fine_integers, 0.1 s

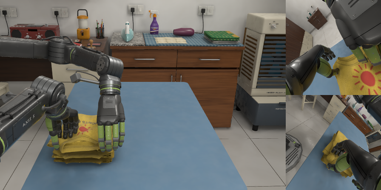R 394 -24 73, -1 2 -100, 2 100 2, 41, tips 15 19 124, 21 75 125, 4 75 125, -12 76 122, -27 77 109. L 530 -37 72, 0 0 -100, -4 100 0, 42, tips 15 -19 124, 21 -75 125, 4 -75 125, -12 -76 122, -28 -77 109. Base. Camera 596 -773 517, 5 93 -37, 100 -5 2
39362,-2430,7310,-334,-31314,-287,4124,1483,1901,12404,2117,7519,12503,370,7531,12513,-1240,7594,12157,-2701,7739,10907,52954,-3659,7190,564,-31387,-26,4163,1482,-1868,12424,2110,-7522,12528,410,-7540,12527,-1244,-7579,12153,-2771,-7737,10938,0,0,0

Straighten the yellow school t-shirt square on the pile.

39319,-2434,7908,-335,-31318,-279,4124,1497,1874,12406,2113,7527,12501,373,7538,12509,-1236,7601,12153,-2706,7756,10906,53016,-3693,7821,564,-31387,-18,4193,1493,-1860,12428,2107,-7547,12545,414,-7521,12521,-1240,-7568,12150,-2767,-7756,10937,6,18,2
